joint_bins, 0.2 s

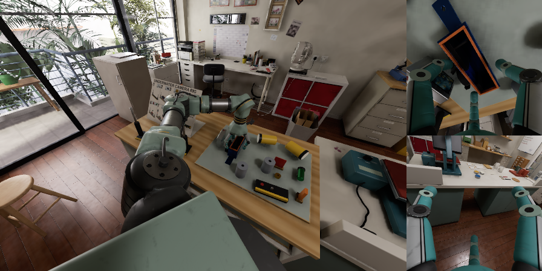R joints 137 53 105 124 47 130 57, 271 -544 204, 95 10 -29, 2 -97 -25, 142, tips 0 -82 147, 71 41 147, -71 41 147. L joints 67 69 -71 94 -132 106 -69, 455 468 71, 0 0 -100, 52 -85 0, 88, tips 0 52 147, 45 -26 147, -44 -26 146. Torso joints 413. Base. Head 63 41. Camera 62 75 596, 34 67 -66, 89 -45 0

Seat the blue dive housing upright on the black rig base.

128 128 128 128 128 128 128 255 128 128 128 128 128 128 128 128 128 128 128 128 128 128 128 128 158 128 128 128 128 128 128 128 128 128 128 128 128 128 128 128
